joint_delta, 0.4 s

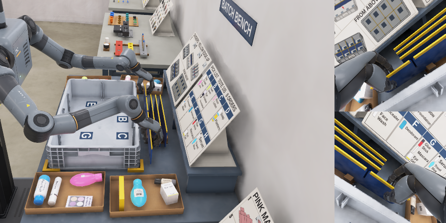R joints 40 45 -46 89 34 -62 47, 685 -211 95, -1 0 -100, 100 1 -1, 21, tips 17 28 124, 25 65 125, 6 65 124, -14 66 121. L joints 30 31 -24 87 24 -69 29, 682 240 96, -1 -1 -100, -100 0 0, 21, tips 16 -28 124, 25 -65 125, 6 -66 124, -14 -66 121. Torso joints 644. Base. Camera 560 -1372 972, 14 84 -52, 99 -10 9

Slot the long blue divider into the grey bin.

R502498500495502501498483t500510500i499490500m500493501r501490500 L497477521493481493480481t500490500i499510500m500509501r500510500
